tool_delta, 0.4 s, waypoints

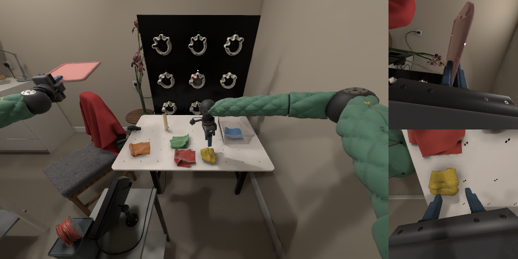R 84 544 618, 7 100 -7, -17 8 98, 53. L -636 208 679, -22 -11 97, 2 -99 -11, 6. Base. Head 2 36. Camera 645, 0 60 80, 100 0 0

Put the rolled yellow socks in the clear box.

R508495506500503498503 L500501500500500500499 B500500500 E500500
